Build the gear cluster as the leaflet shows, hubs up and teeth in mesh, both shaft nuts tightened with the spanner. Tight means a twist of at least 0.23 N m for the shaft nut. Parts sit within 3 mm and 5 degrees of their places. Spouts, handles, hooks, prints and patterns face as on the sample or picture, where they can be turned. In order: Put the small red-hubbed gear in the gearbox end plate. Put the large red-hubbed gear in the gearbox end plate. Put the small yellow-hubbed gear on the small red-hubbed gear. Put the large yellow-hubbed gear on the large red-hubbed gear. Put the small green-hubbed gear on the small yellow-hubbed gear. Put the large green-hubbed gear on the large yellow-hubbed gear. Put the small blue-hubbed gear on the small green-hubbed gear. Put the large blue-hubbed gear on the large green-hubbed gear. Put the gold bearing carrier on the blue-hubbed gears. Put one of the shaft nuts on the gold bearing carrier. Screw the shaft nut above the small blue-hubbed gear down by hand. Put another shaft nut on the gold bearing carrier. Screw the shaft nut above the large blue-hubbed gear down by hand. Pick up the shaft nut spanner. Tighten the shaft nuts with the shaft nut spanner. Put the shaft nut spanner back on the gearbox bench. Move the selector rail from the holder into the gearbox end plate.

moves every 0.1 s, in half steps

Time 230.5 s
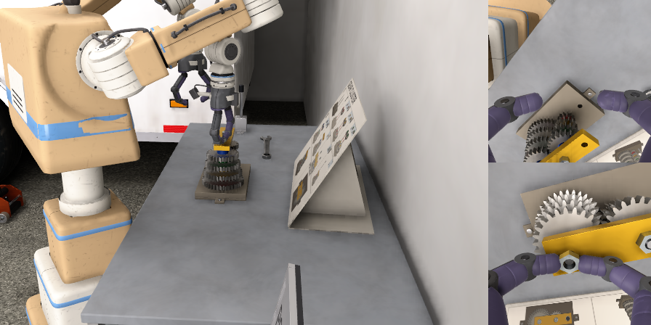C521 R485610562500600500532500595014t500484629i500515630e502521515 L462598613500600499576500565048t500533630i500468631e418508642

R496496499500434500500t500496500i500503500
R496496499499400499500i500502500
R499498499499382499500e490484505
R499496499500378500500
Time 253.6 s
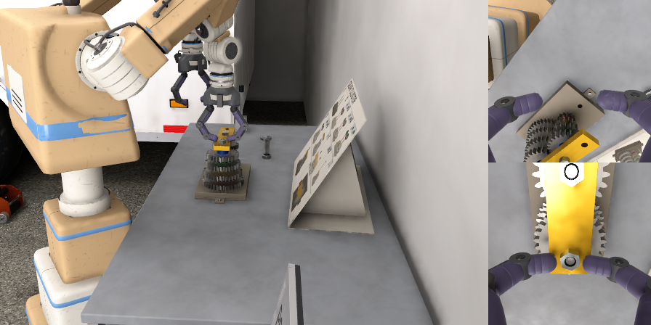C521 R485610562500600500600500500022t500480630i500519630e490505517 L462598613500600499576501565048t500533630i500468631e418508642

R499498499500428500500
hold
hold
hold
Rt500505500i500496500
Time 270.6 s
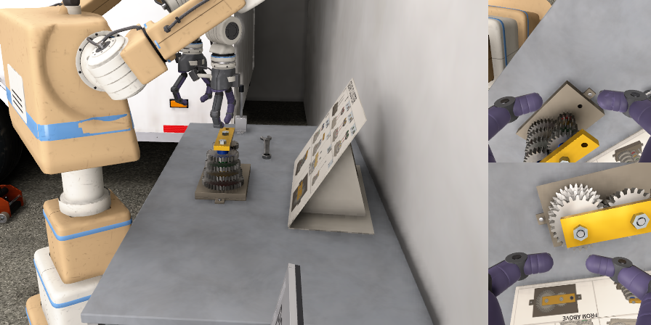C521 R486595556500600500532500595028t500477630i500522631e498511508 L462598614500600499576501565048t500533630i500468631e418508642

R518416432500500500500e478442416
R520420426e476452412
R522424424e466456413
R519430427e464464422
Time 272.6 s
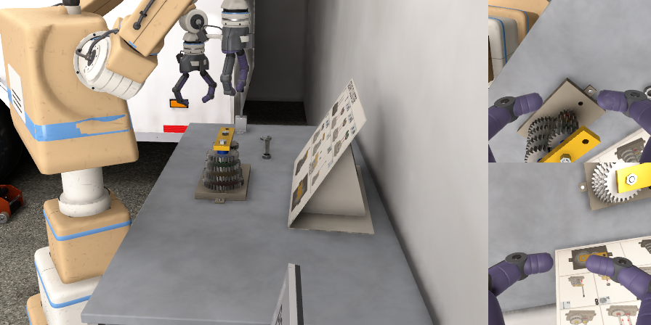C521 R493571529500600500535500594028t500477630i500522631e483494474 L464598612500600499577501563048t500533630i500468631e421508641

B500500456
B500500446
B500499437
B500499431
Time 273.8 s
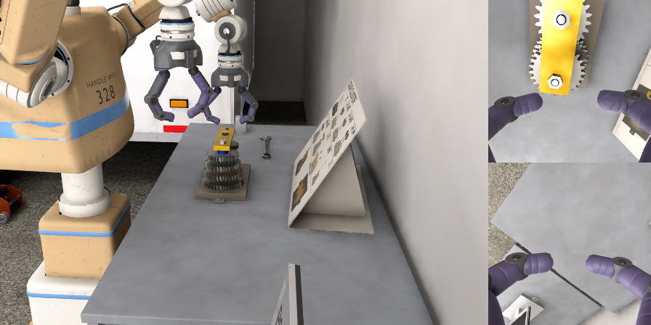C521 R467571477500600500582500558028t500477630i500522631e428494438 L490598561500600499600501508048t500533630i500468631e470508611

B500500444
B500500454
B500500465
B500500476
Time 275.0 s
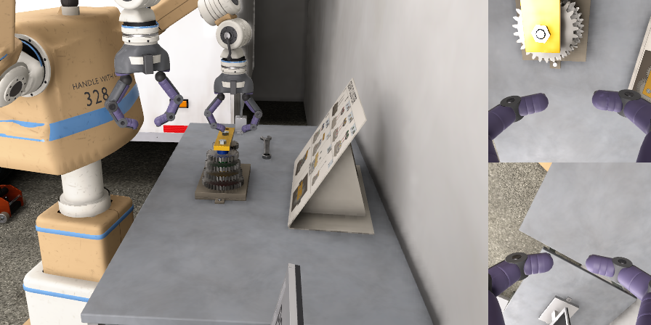C521 R455571467500600500590500544028t500477630i500522631e410494434 L492599550499600499600501503038t500528630i500474630e481509601

L515512566500446500500i500504501
L518516577500438500500i500504500
L518516580500434500500t500500499i500504498
L518514580501434499500t500495497i500512495e505514565
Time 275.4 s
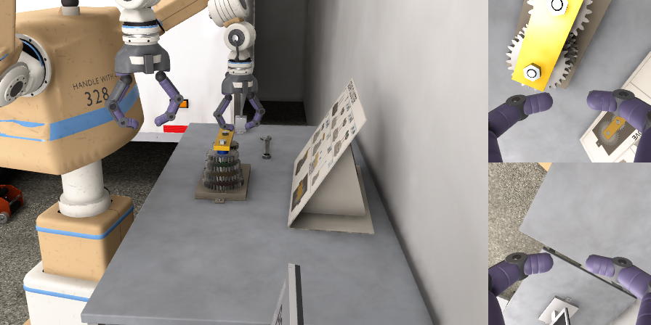C521 R455571467500600500590500544028t500477630i500522631e410494434 L496603565500600499589501545029t500524630i500478630e484513616

L518516580503432500500t500501500i500502500e501514564
L518516580501432501500t500496499i500506498e499518562
L518516580500432500500t500501502i500494503
L518514580500434500500
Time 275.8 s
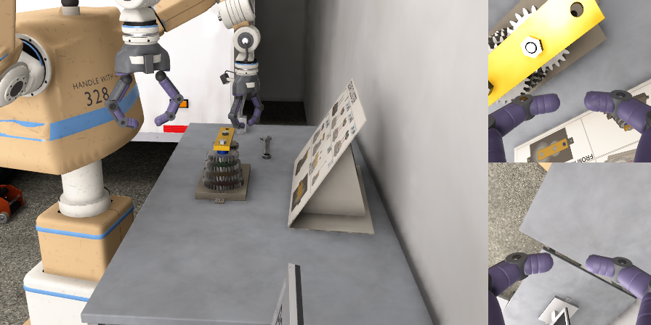C521 R455571467500600500590500544028t500477630i500522631e410494434 L500606581500600499557501582021t500521629i500483628e484516630

L520516581503432500500
L518516577503434500500
L518516577501434499500
L517516579500434500500
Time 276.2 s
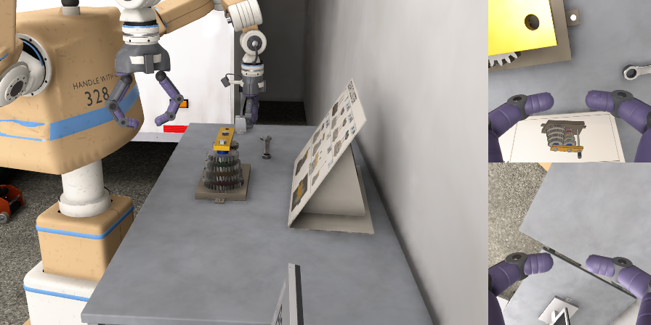C521 R455571467500600500590500544028t500477630i500522631e410494434 L505610598500600500512500599028t500522630i500478631e481522643

L518516580500432500500e480520550
L518518577501434499500
L519518579501432499500
L518520577500432500500
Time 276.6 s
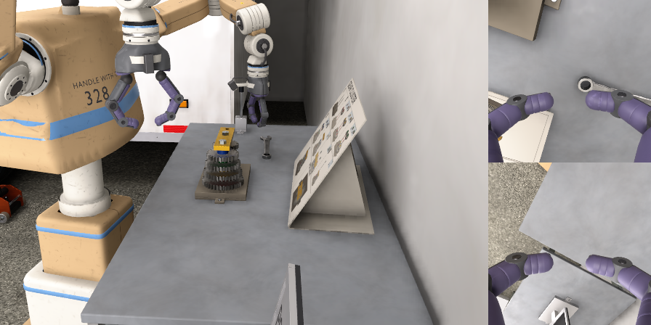C521 R455571467500600500590500544028t500477630i500522631e410494434 L509615615500600500462500593028t500522630i500478631e477527654

L518522574500434500500
L518526574503434500500
L516528573503434500500
L516532573501432499500
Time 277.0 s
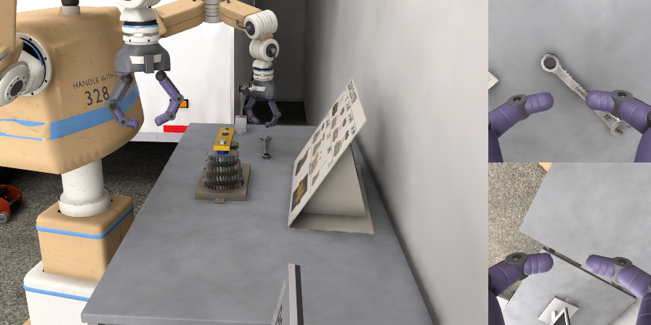C521 R455571467500600500590500544028t500477630i500522631e410494434 L513621631499600500423499564028t500522630i500478631e473533661

L516538567501434499500e492522514
L513544562501434499500e496524510
L513548548501436499500e503526503
L508552535501444499500e504536504
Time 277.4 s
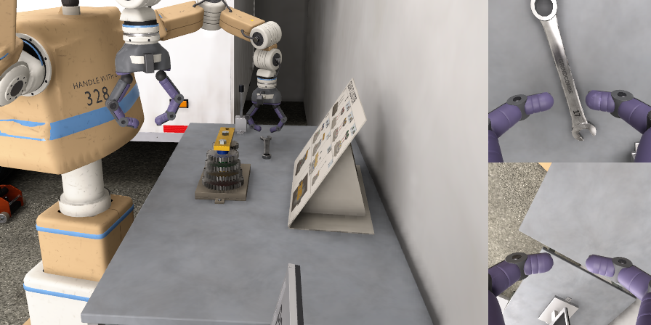C521 R455570468500600500590500544028t500477630i500522631e410494434 L517630645499600500402499520028t500522630i500478631e472538664

L503546520501464499500
L500534508500480497500
L497518500
hold
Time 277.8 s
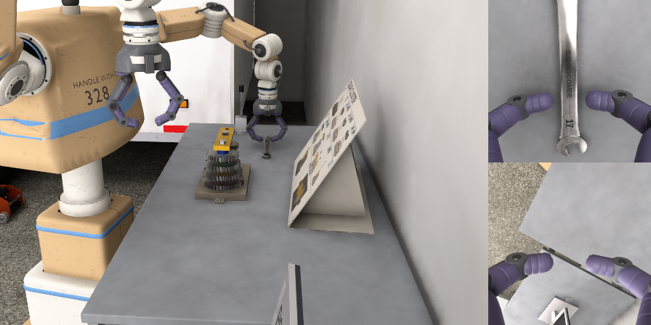C521 R455571468500600500590500544028t500477630i500522631e410494434 L517639647500600500400500502028t500522630i500478631e472543664

hold
hold
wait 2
L498496496
hold
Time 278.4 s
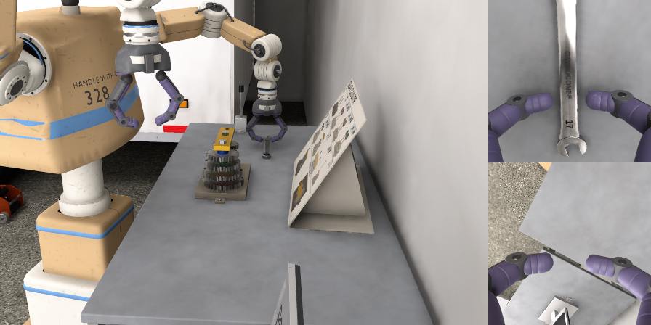C521 R455571468500600500590500544028t500477630i500522631e410494434 L517639647500600500400500502028t500522630i500478631e472543664

hold
hold
L497508497
L496520496501500501500e510520493
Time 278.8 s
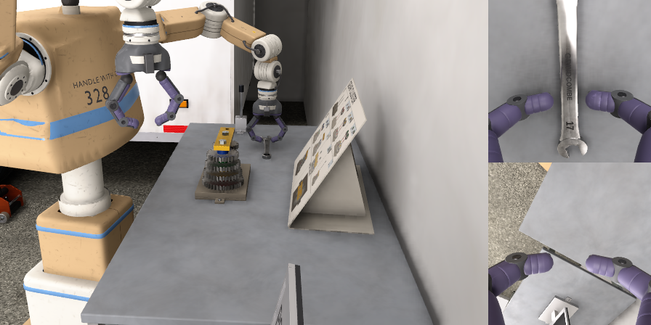C521 R455571467500600500590500544028t500477630i500522631e410494434 L517639647500600500400500502028t500522630i500478631e472544664

L496524496
L494520497
L497508497
hold
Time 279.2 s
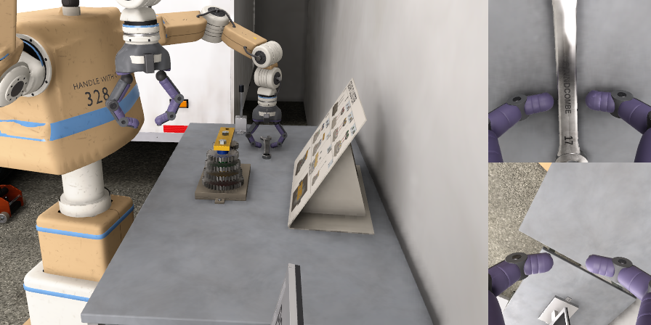C521 R455570467500600500590500544028t500477630i500522631e410494434 L517644646500600500400500502028t500522630i500478630e473547663

hold
hold
Lt500494500i500505500
hold
L497496500t500495500
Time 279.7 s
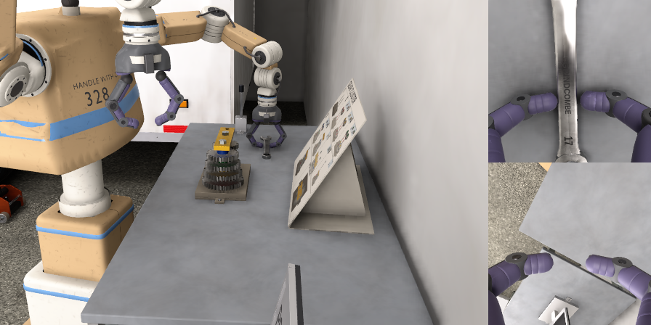C521 R455571467500600500590500544028t500477630i500522631e410494434 L517644646500600500400500502019t500517630i500482630e473547663

Li500504501
Lt500498500i500504500
Lt500503500i500505500
Lt500500499i500504498
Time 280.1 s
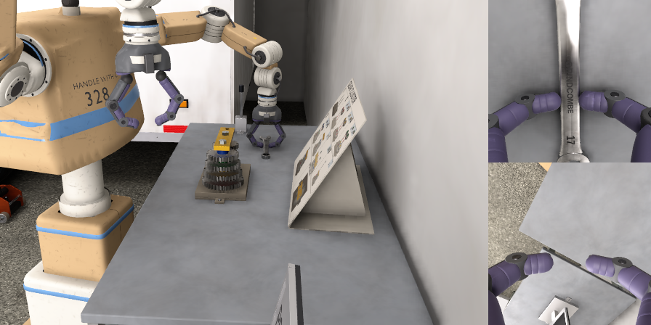C521 R455571468500600500590500544028t500477630i500522631e410494434 L517644647500600500400500502015t500517630i500485631e473547663

Lt500493496i500511494
Lt500487493i500516489
Lt500487492i500517489
Lt500489495i500515492
Lt500492497i500512495
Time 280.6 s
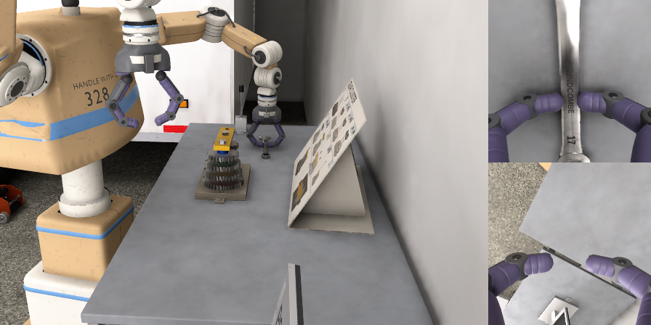C521 R455571467500600500590500544028t500477630i500522631e410494434 L517644647500600500400500502011t500514629i500487629e473547663

Lt500495498i500508497
Lt500498499i500505498
Li500503499
hold
L499496499
L499492499
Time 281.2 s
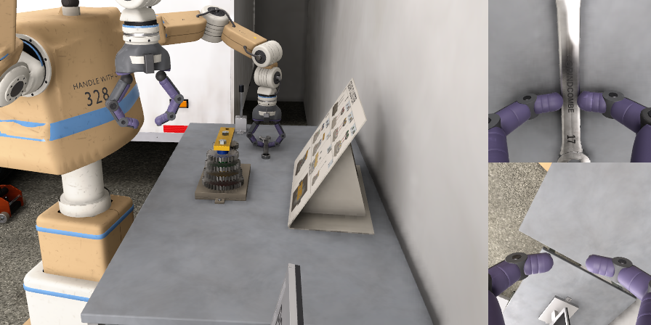C521 R455571467500600500590500544028t500477630i500522631e410494434 L517643647500600500400500502012t500515629i500486630e473547663

L497490497t500498499
L497486497t500497499i500505498
L496484499
L497480500
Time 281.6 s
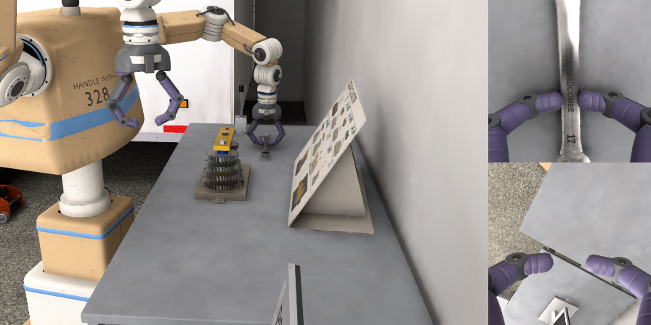C521 R455571467500600500590500544028t500477630i500522631e410494434 L517641646500600500400500502012t500515630i500487630e473546664

L499478499
L499480499
hold
hold
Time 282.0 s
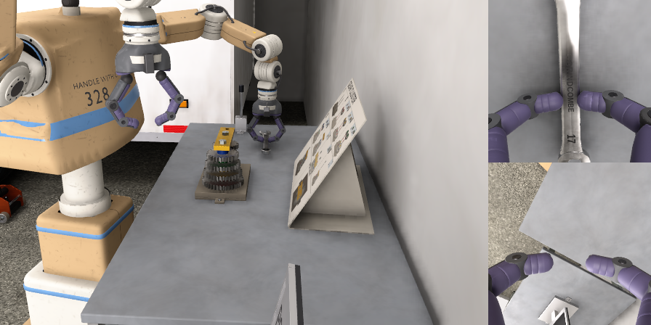C521 R455571467500600500590500544028t500477630i500522631e410494434 L517639647500600500400500502012t500515630i500487630e472545664

hold
L497484497500510500500
L494474495500522500500
L493468490500538500500
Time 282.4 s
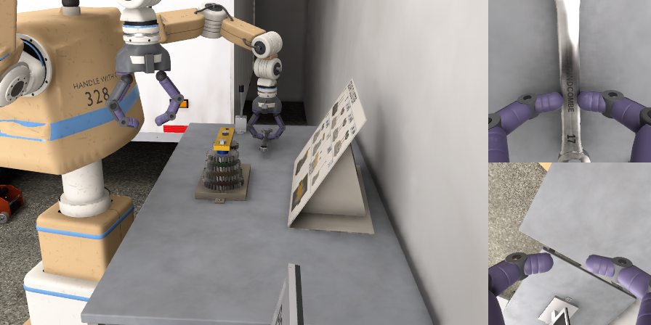C521 R455571468500600500590500544028t500477630i500522631e410494434 L517636646500600500401500513012t500515630i500487631e472544665

L490468488500550500500
L488468486500556500500
L485470483500556500500
L485472481500556500500
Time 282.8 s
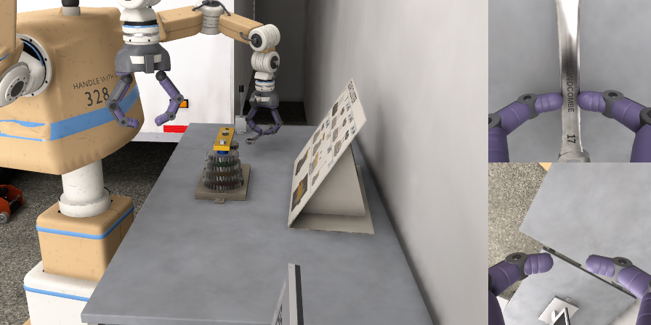C521 R455571467500600500590500544028t500477630i500522631e410494434 L515630643500600500414500550012t500515630i500487631e470542666

L484472479500556500500e500482497
L484472479501556501500
L484474479501554501500
L482476478500554500500
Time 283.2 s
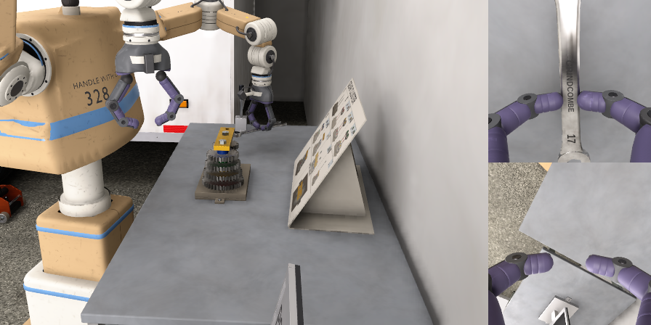C521 R455571467500600500590500544028t500477630i500522631e410494434 L512625639500600501441499581012t500515630i500487631e470538666

L482474478499554501500
L484474479499554501500
L484476479500554500500
L482476478500556500500
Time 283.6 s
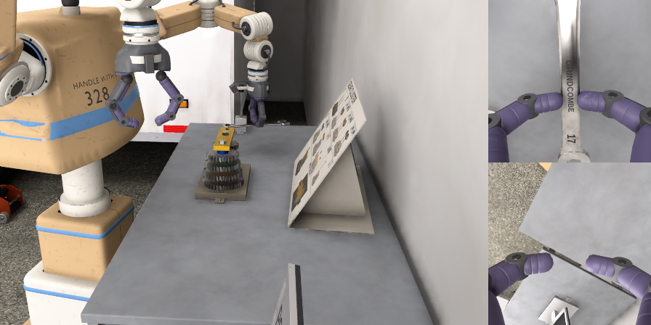C521 R455571468500600500590500544028t500477630i500522631e410494434 L509621635500600500478500597012t500515630i500487631e469537666

L482476478500556500500e501484496
L482476478500556500500e503480491
L482478478500554500500e503480491
L481476477500554500500e503480491
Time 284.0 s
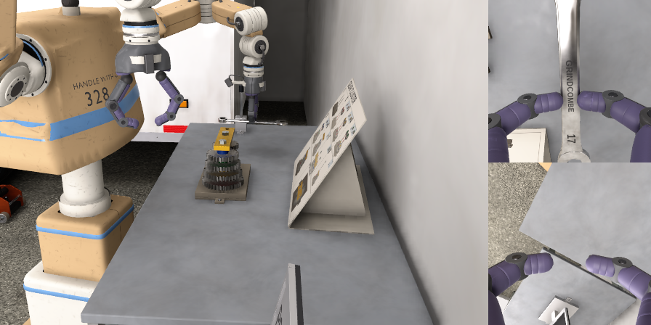C521 R455571467500600500590500544028t500477630i500522631e410494434 L505617630500600500518500598012t500515630i500487631e469533665

L481476477500554500500e502474489
L481478477501556501500
L481478477499556501500
L484476476499556501500
